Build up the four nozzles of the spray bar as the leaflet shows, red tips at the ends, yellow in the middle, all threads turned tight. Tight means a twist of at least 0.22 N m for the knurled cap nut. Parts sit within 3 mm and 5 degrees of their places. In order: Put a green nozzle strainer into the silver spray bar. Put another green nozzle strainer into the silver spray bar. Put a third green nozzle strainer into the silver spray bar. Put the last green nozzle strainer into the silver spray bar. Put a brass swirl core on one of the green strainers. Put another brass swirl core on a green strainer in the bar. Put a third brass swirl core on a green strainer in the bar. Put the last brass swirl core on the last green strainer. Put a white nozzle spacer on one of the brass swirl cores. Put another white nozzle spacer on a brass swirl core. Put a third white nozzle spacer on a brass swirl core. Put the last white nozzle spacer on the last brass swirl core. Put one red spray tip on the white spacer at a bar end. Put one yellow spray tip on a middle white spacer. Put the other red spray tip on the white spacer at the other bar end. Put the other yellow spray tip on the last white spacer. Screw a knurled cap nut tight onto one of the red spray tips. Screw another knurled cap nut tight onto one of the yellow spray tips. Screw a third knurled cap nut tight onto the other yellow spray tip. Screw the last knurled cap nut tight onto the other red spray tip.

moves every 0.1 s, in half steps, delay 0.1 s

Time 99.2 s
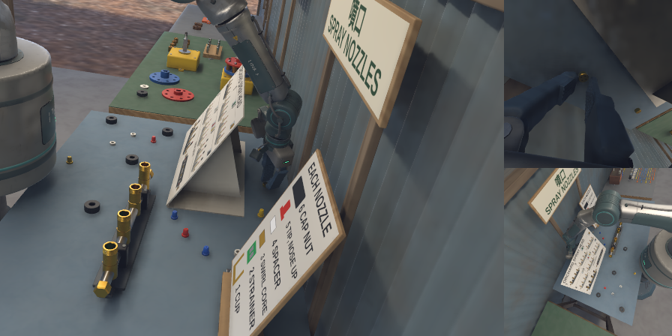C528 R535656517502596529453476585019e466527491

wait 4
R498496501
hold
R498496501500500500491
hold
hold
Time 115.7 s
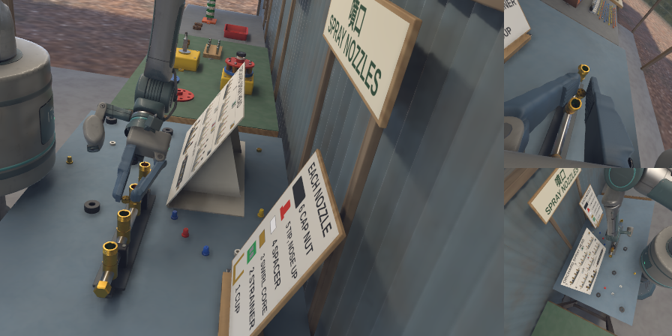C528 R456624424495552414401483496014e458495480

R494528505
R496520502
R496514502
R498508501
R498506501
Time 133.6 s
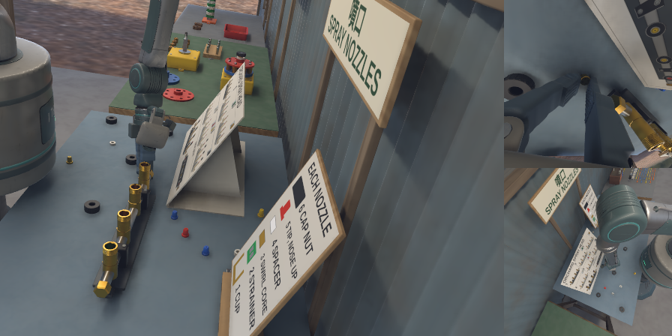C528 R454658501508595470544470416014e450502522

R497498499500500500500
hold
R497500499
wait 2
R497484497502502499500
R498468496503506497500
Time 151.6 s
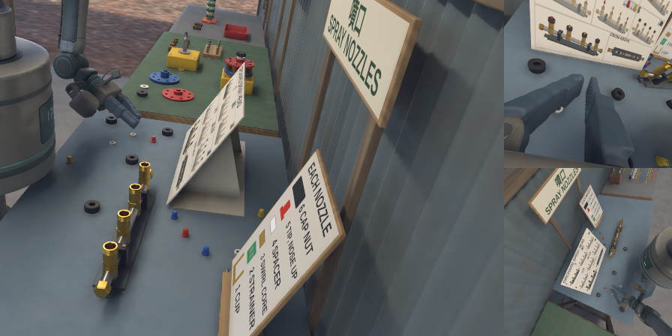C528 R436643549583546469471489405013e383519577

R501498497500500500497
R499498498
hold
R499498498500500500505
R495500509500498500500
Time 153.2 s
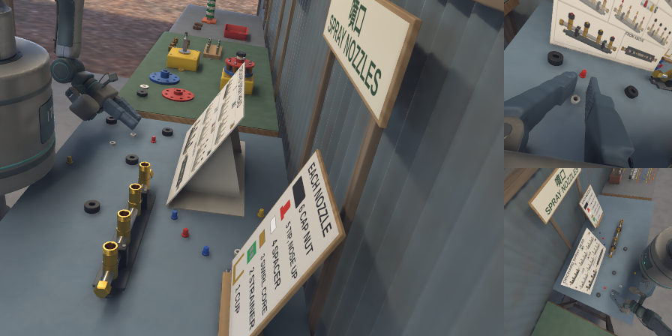C528 R434649557585546476478489403019e378525579

R499522498
R498518496
R499512498
R499508498
hold
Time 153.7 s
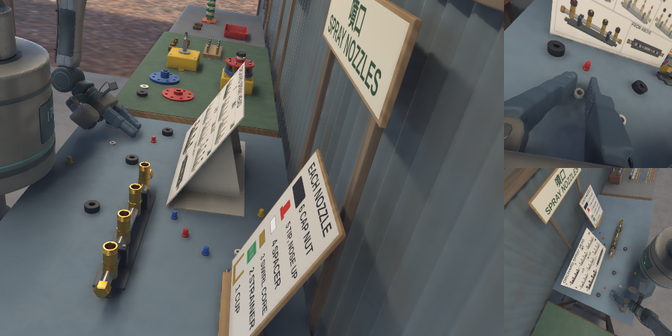C528 R434655557586546476478489403019e379531579

R498502496501500502500
hold
hold
R498498496
R498496496
hold
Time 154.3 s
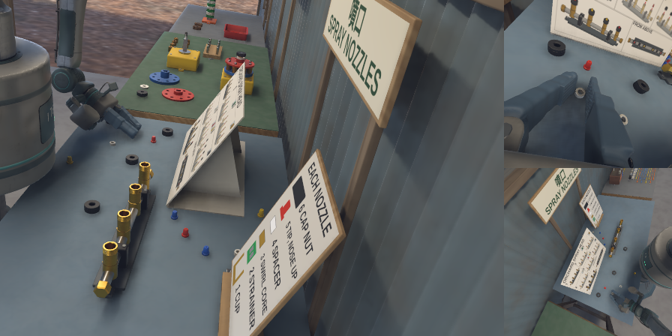C528 R434655557585546476478489403019e379531579

hold
hold
R499496498500500500492
hold
hold
hold
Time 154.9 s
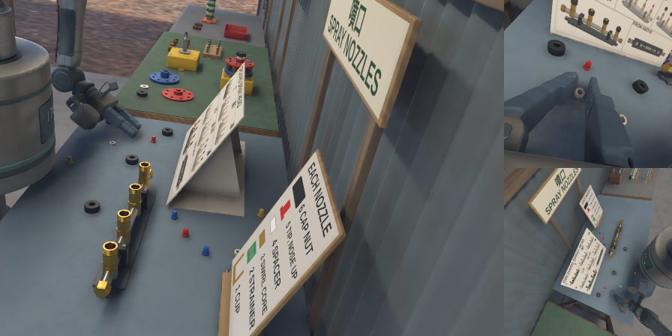C528 R434655557585546476478489403015e379530579

R499498498500500500495
R499498498500500500495
R499498498500500500504
hold
hold
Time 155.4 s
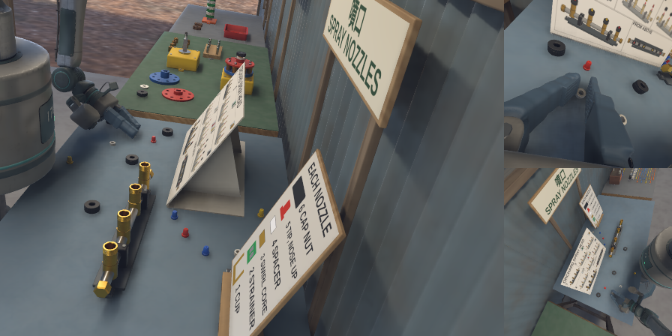C528 R434655557585546476478489403014e379530579

R499474494502502499500
R501452484500506500500
R511434457500514500500
R521430426499522498500
R530434402499528498500
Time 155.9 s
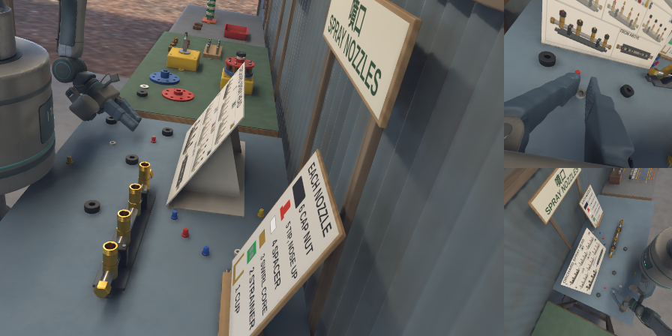C528 R436646551583547471473489404015e381523578

R532442393497532499500
R532450388497534499500
R531454386497534499500
R531458386497534499500
R531460386498536501500
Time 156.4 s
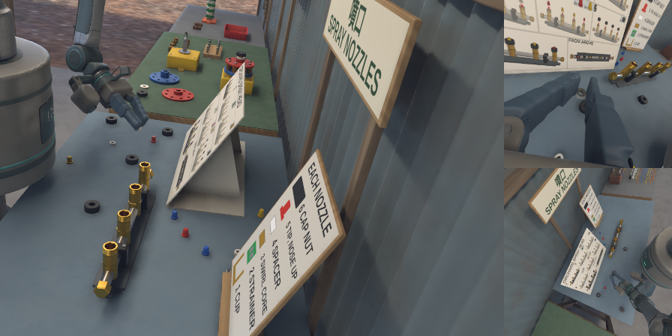C528 R444633524572546448448488416015e399509570

R529460387498536501500
R529458387498536501500
R529460387497534499500
R531464386497532499500
R531468386497530499500
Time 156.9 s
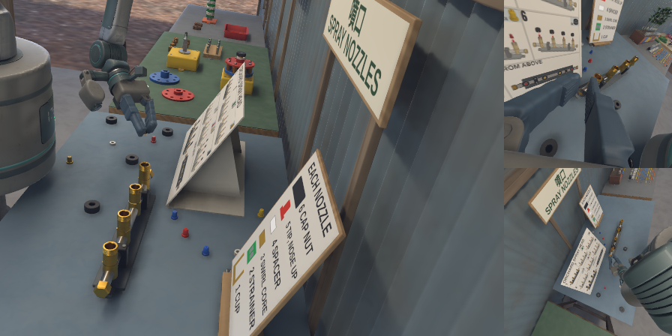C528 R452623496552546428424486436015e423500554

R529476392498528501500
R522494415498520501500
R515508442497514499500
R507510472
R502504490500502500500
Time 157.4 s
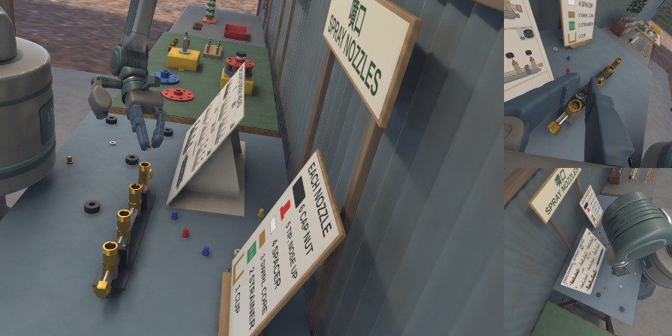C528 R459621474537545419414485452015e441497533

hold
hold
R492512502
R487526501
R487534501
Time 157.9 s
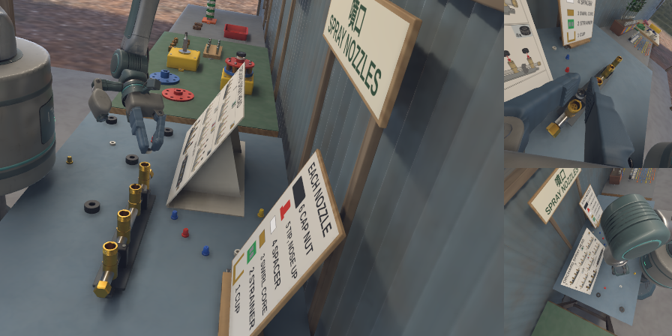C528 R458623474537546419414485452015e442498533

R491534500
R494528501
R497520499
R499512498
R499508498
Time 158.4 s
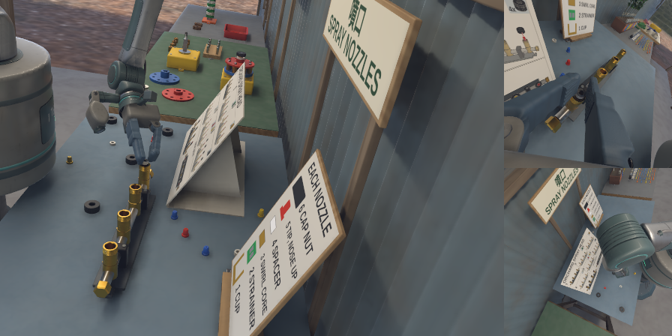C528 R457630475537545419414485452015e444507536

R499506498
hold
hold
R497502499500500500510
R497502499500500500504
hold
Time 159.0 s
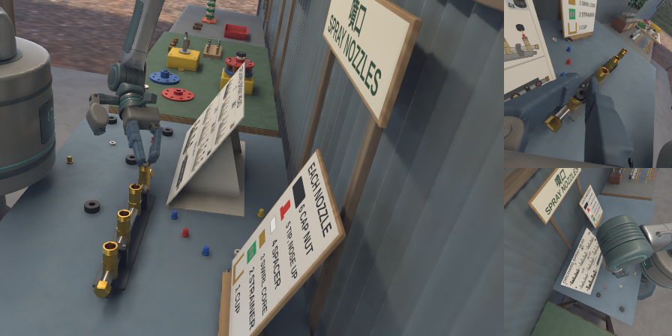C528 R457631475537545419413485452015e444508537

hold
hold
hold
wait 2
R497480497
R492460502503504501500
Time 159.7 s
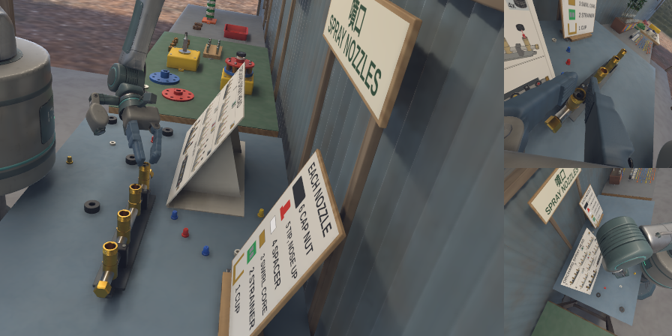C528 R457631475537545419413485452019e444509537

R476456529502516499500
R458474561501530497500
R443496586499540498500
R438512595502548499500
R434524599502556499500
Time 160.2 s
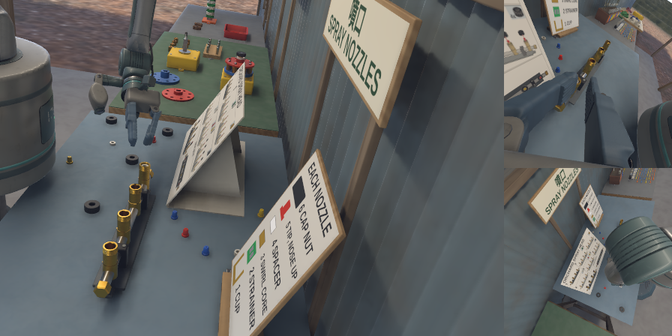C528 R448625488520545413405486471019e435501543

R433528602502560499500
R430532605502564499500
R430532610502564499500
R430534610502564499500
R431538609502564499500
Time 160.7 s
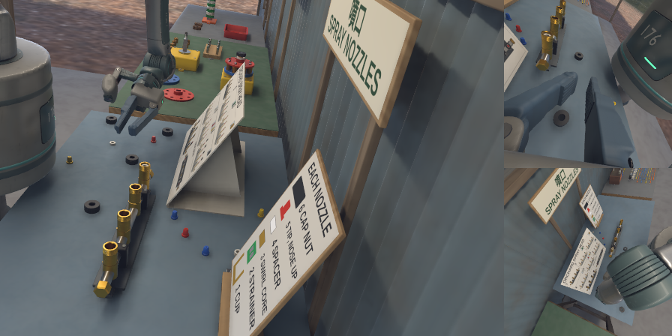C528 R431633515475546415403488522019e431509551

R434542605502560499500
R440546598500552500500
R453546575500540500500
R469542547500528500500
R485526520502516499500
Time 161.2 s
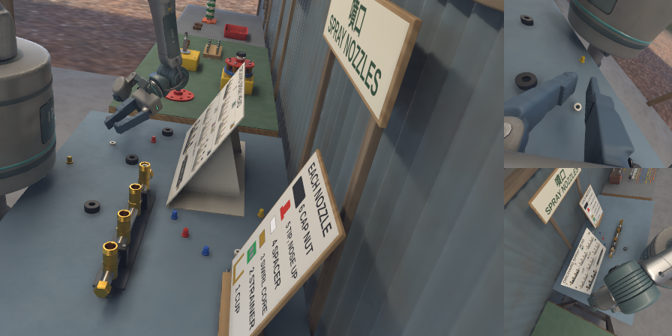C528 R417644538442546433421489560019e431524555

hold
hold
hold
R497516499
R497530499
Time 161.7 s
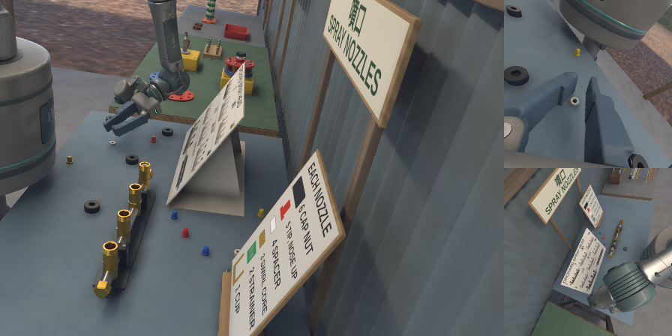C528 R416646540439547436424489564019e432527555

R498534496
R498528496
R498522496
R499518498
R499512498
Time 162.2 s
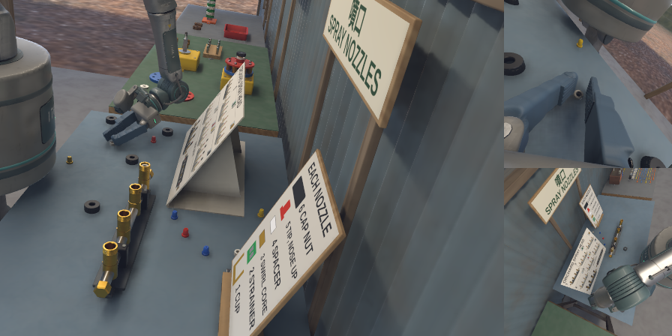C528 R416654540439546436424489564019e432535556

R499508498
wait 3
R497500499
R497496499
hold
R498496496
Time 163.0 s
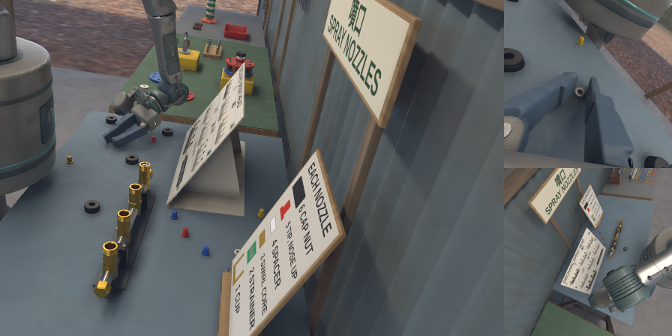C528 R416655540439546436424489564019e432537556

hold
hold
hold
R499498498500500500492
hold
hold
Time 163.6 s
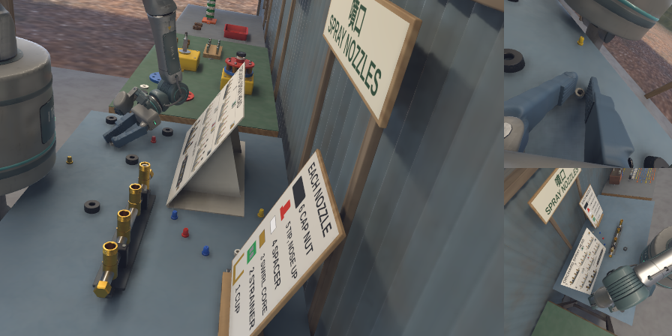C528 R416655540439546436424489564019e432536556

hold
hold
hold
R497472497500508500495
R499444494500516500504
R508418479502534499500
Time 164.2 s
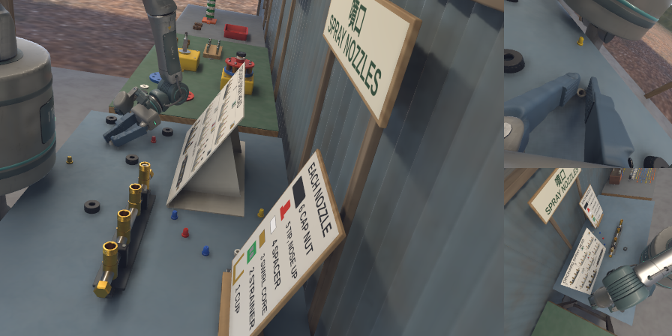C528 R416654540438546437425489565015e433535555

R512412459501550502500
R521420442501558502500
R526436433501560502500
R527452430501560502500
R528464427501560502500
